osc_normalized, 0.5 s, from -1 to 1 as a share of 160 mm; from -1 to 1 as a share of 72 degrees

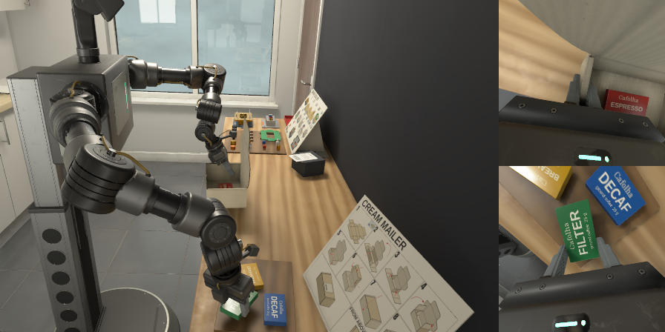R 467 -536 50, 17 22 -96, 78 -62 0, 54. L 508 143 92, 50 0 -87, 0 -100 0, 9. Base. Camera 397 -1235 746, 12 90 -41, 99 -11 4

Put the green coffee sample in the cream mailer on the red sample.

[-0.051, 0.390, 0.527, 0.001, -0.005, 0.093, 0.09, 0.000, 0.000, 0.000, 0.000, 0.000, 0.000, 0.99, 0.000, 0.000, 0.000]
